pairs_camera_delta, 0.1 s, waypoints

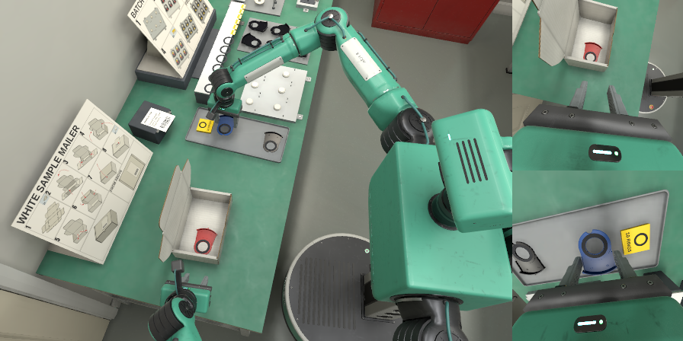R -109 -180 1321, -2 47 88, -96 -25 11, 62. L -158 286 935, 7 -10 99, 99 13 -5, 39. Base. Camera 1143, 2 -47 -88

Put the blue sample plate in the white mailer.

R: position x=-1 y=+34 z=-34 rotation rx=+0.1 ry=-0.3 rz=-0.4 grip=-4 | L: position x=+0 y=+0 z=+0 | base forward=+0 left=+0 turn_left=+0.0
